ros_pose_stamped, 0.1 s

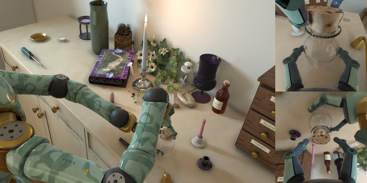R 461 -317 895, 37 -3 -93, 10 100 0, 48, tips 0 -30 96, 0 29 97. L 461 -315 830, 39 -87 -31, -91 -41 0, 61, tips 0 37 97, 0 -35 97. Camera -20 -656 1486, 56 56 -61, 73 -68 5
right_pose: {position: {x: 0.4611, y: -0.3172, z: 0.8947}, orientation: {x: 0.048, y: 0.980, z: -0.008, w: 0.191}}
right_gripper: {position: 0.0478}
right_thumb: {thumb_x: 0.0000, thumb_y: -0.0295, thumb_z: 0.0962}
right_index: {index_x: 0.0000, index_y: 0.0292, index_z: 0.0967}
left_pose: {position: {x: 0.4606, y: -0.3153, z: 0.8304}, orientation: {x: 0.678, y: -0.441, z: 0.493, w: 0.319}}
left_gripper: {position: 0.0605}
left_thumb: {thumb_x: 0.0000, thumb_y: 0.0367, thumb_z: 0.0965}
left_index: {index_x: 0.0000, index_y: -0.0347, index_z: 0.0968}

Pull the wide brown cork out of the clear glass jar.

right_pose: {position: {x: 0.4607, y: -0.3174, z: 0.8919}, orientation: {x: 0.049, y: 0.980, z: -0.008, w: 0.191}}
right_gripper: {position: 0.0482}
right_thumb: {thumb_x: 0.0000, thumb_y: -0.0295, thumb_z: 0.0965}
right_index: {index_x: 0.0000, index_y: 0.0296, index_z: 0.0965}
left_gripper: {position: 0.0574}
left_thumb: {thumb_x: 0.0000, thumb_y: 0.0331, thumb_z: 0.0965}
left_index: {index_x: 0.0000, index_y: -0.0345, index_z: 0.0967}
